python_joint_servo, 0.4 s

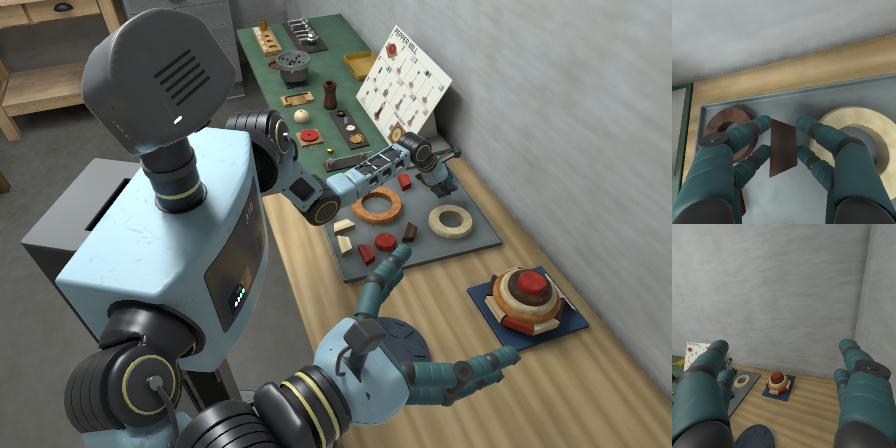R joints 36 36 17 143 -97 78 -72, 398 -152 607, 65 76 -7, 75 -65 -11, 112, tips 19 -66 131, 19 66 131, -19 66 131, -19 -66 131. L joints 11 19 45 75 12 -61 60, 451 651 78, 47 36 -80, 37 -91 -19, 24, tips 19 20 131, 19 -20 131, -19 -22 131, -19 21 131. Torso joints 822. Base. Camera 354 -407 984, -15 68 -72, 98 20 -2
right.servo_j([0.631, 0.634, 0.291, 2.492, -1.687, 1.366, -1.261])
right.gripper.move(0.112)
right.move_thumb(0.019, -0.066, 0.131)
right.move_index(0.019, 0.066, 0.131)
right.move_middle(-0.019, 0.066, 0.131)
right.move_ring(-0.019, -0.066, 0.131)
left.servo_j([0.194, 0.340, 0.779, 1.316, 0.213, -1.062, 1.054])
left.gripper.move(0.024)
left.move_thumb(0.019, 0.020, 0.131)
left.move_index(0.019, -0.020, 0.131)
left.move_middle(-0.019, -0.022, 0.131)
left.move_ring(-0.019, 0.021, 0.131)
torso.move(0.822)
base.move(0.000, 0.000, 0.000)

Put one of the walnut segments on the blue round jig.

right.servo_j([0.631, 0.634, 0.291, 2.491, -1.687, 1.366, -1.262])
left.servo_j([-0.028, 0.247, 0.720, 1.661, 0.501, -1.221, 0.733])
left.gripper.move(0.025)
left.move_thumb(0.019, 0.021, 0.131)
left.move_middle(-0.019, -0.014, 0.129)
left.move_ring(-0.019, 0.014, 0.129)
